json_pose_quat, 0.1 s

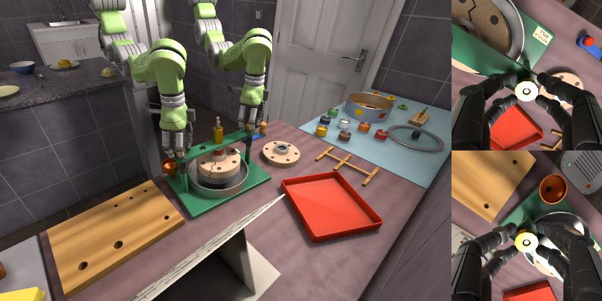R 559 -240 188, 0 0 -100, -66 75 0, 26, tips 19 -21 147, 18 21 147, -18 21 146, -18 -21 146. L 588 21 189, -1 0 -100, -42 91 0, 26, tips 18 21 147, 18 -21 147, -18 -21 147, -18 21 147. Base. Camera 1055 -492 590, -61 53 -59, 65 76 1
{"right": {"position": [0.559, -0.240, 0.188], "rotation": [0.001, -0.354, 0.935, 0.001], "gripper": 0.026, "thumb": [0.019, -0.021, 0.147], "index": [0.018, 0.021, 0.147], "middle": [-0.018, 0.021, 0.146], "ring": [-0.018, -0.021, 0.146]}, "left": {"position": [0.588, 0.021, 0.189], "rotation": [0.003, 0.218, -0.976, -0.001], "gripper": 0.026, "thumb": [0.018, 0.021, 0.147], "index": [0.018, -0.021, 0.147], "middle": [-0.018, -0.021, 0.147], "ring": [-0.018, 0.021, 0.147]}, "base": [0.000, 0.000, 0.000]}

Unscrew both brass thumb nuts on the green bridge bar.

{"right": {"rotation": [0.001, -0.121, 0.993, 0.001], "index": [0.018, 0.022, 0.146], "middle": [-0.018, 0.021, 0.147]}, "left": {"position": [0.588, 0.020, 0.189], "rotation": [0.003, -0.025, -1.000, -0.002]}}
